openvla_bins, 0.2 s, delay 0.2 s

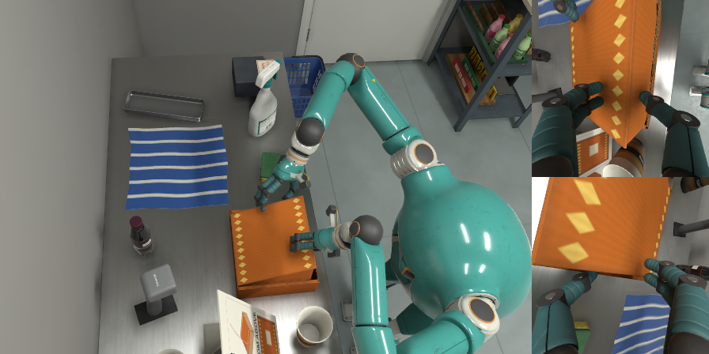R 19 74 1363, -41 81 42, -72 0 -69, 66, tips 0 -41 146, 12 41 146, -12 42 146. L 103 180 1270, -50 26 83, 87 17 47, 49, tips 0 35 146, 12 -31 146, -12 -31 146. Base. Camera 1307, 7 -53 -85

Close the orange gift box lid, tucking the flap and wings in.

128 128 128 128 128 128 145 128 128 128 128 128 128 128 128 128 131 131 135 128 125 130 89 128 128 128 128 128 128 128 128 128 128 128 128
